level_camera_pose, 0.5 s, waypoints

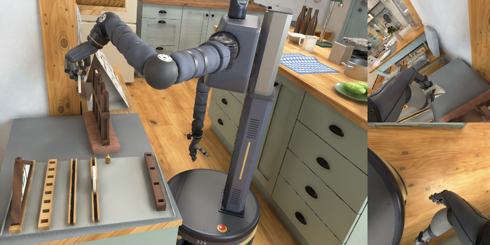R 235 1125 1622, 60 74 -31, -61 67 44, 96, tips 15 -12 123, 21 106 124, 4 106 125, -13 107 122, -28 104 102. L -322 438 1057, -3 100 7, 94 0 34, 4, tips 15 -36 124, 24 -54 125, 6 -55 125, -10 -42 56, -22 -42 51. Base. Camera 1413, 6 48 88, 99 -12 0
R559781656560574469439567544096t500500500i500500500m500500500r500500500l500500500 L420609514497600507594500534004t500500500i500500500m500500500r500500500l500500500 B500500500

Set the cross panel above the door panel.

L431597532497600507593500537000t502489496i498506498m500505498r500501501
